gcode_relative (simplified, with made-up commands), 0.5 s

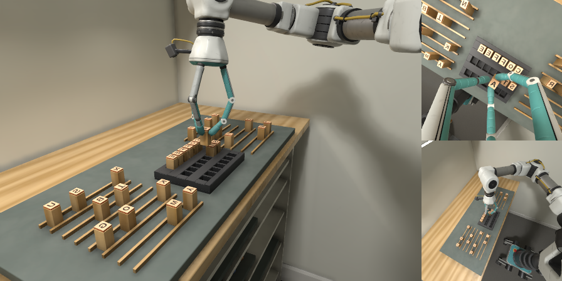R 476 -170 115, 0 16 -99, 0 -99 -16, 17, tips 0 -11 198, 15 7 199, -15 6 199. Base. Camera 154 386 339, 45 -82 -36, -88 -48 -1

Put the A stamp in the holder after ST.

G91 G1 X0.1 Y-1.4 Z-5.0 A0.3 B-0.1 C0.3 S1.6
